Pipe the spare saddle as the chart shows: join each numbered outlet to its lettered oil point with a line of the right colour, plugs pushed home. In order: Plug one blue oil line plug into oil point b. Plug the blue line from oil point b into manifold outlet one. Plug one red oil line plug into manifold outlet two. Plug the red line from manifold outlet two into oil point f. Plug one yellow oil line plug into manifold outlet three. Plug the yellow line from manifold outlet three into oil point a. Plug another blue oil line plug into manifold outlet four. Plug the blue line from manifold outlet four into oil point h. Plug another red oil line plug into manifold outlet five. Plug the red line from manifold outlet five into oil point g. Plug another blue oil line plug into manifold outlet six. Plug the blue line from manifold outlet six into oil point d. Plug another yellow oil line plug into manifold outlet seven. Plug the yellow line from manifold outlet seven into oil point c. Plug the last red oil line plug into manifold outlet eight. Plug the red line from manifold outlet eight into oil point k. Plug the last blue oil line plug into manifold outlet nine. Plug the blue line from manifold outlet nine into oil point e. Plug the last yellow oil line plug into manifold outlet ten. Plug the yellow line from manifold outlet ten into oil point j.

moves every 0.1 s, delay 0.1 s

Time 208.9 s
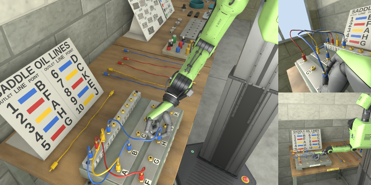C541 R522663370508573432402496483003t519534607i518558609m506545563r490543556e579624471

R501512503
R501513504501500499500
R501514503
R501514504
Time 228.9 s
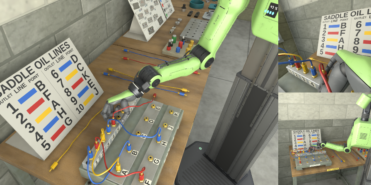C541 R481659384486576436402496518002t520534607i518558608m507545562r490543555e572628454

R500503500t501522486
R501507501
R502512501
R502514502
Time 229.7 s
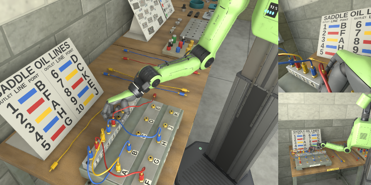C541 R481659384485576436402496518002t520534606i518558608m507545562r490543555e572627454

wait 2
Rt500516491i503484491
Rt500505498i501495498
Rt500499500i500501500
Rt500497500i499502500
Rt500496501i499504500
Rt499495501i499505500m500500501r500500501
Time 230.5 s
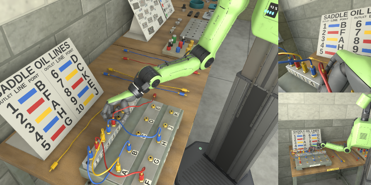C541 R481660384486576436402497518005t520532607i518560608m507545562r490543555e572627454

R500500500500500500500t498493501i499508500m500499505r500498505
Rt498496500m500499506r500497506
Rt498498499m500500506r500498508
Ri500501499m500500506
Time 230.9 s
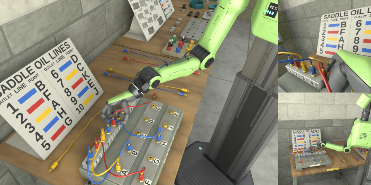C541 R481660384486576436402497518015t518526607i517568608m507544567r490541560e572627454

R501498502m500500506r500500504
R503492512500501501500r500500502
R508487523501502501500
R518488533501502501500r500500501
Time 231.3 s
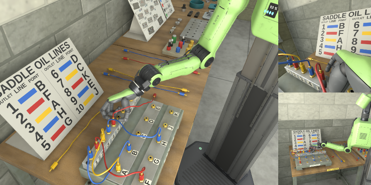C541 R481658387484576437402496519015t517526606i517568608m507544574r490540565e573628456

R527493539501502501500
R534497543
R537498544
R537498544502500499500
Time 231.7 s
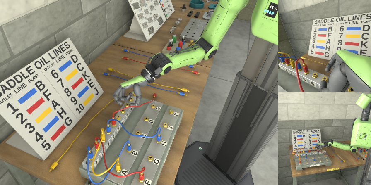C541 R493655405482577438402495521015t517526606i517568608m507544574r490540566e581627474

R536496543504498498500
R535490542510498497500
R535487541517498494500
R534491542520501491500
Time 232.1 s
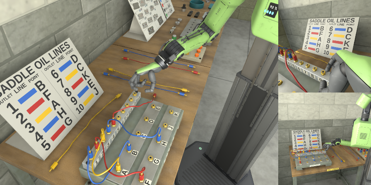C541 R508652424486583446402496519015t517526606i517568608m507544574r490540566e588618499

R533497544520505489500
R532501545520507488500
R530504545519509489500
R527504542517510490500
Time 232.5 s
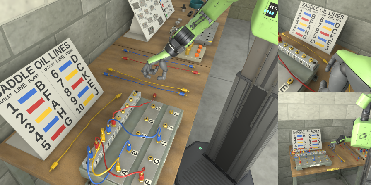C541 R523651444497596473404505526015t517526606i517568608m507544574r490540566e587607514

R524503536515509491500
R520503529512508493500
R514502522509506495500
R507501512506503497500
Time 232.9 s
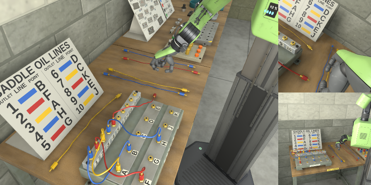C541 R532652459506599491408509539015t517526606i517568608m507544574r490540566e587601520

hold
hold
hold
B500500504
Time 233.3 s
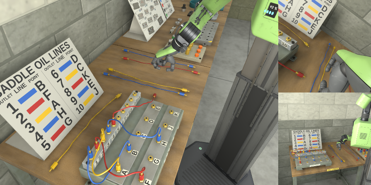C541 R533652461508600495409509541015t517526606i517568608m507544574r490540566e587600520

B500500514
B500500528
B500500543
B500500555
